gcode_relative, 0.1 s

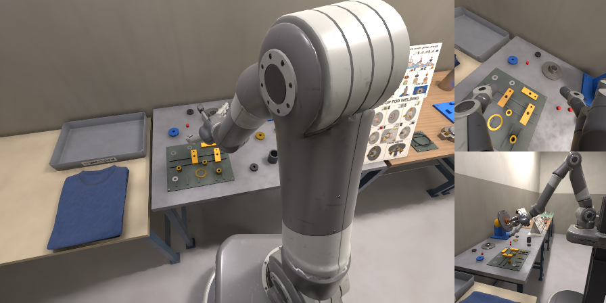R 584 245 1075, 68 36 -63, 59 -79 18, 124, tips 0 -76 176, 30 125 157, 0 72 178, -30 125 157. Base. Head 0 54. Camera 13 157 1694, 59 0 -81, 0 -100 0

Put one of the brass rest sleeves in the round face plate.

G91 G1 X-8.8 Y-4.5 Z-11.1 A-5.4 B2.6 C4.0 S108.6
M100 (thumb) 0.0 2.6 0.1
M100 (middle) 0.0 -3.8 0.0
